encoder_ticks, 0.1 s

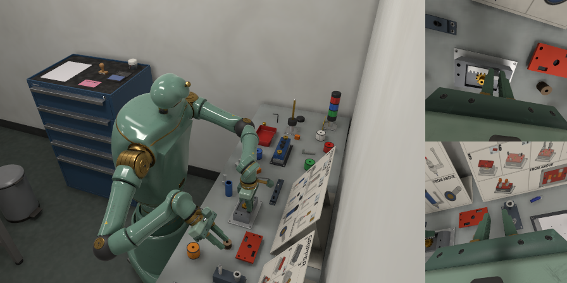R joints 21 64 2 138 75 -96 -109, 502 -353 159, 74 0 -67, 0 -100 0, 26. L joints 93 -3 -83 73 112 -112 -69, 520 -83 70, 7 -2 -100, -1 -100 2, 11. Torso joints 232. Base. Camera 797 -1071 1157, -32 74 -59, 93 38 -4
2284,2780,2068,3613,2905,955,808,26,3112,2009,1099,2879,3319,776,1267,11,232,0,0,2048

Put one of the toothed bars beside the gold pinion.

2285,2780,2068,3613,2905,955,808,26,3110,2008,1099,2876,3317,777,1264,0,232,0,0,2048
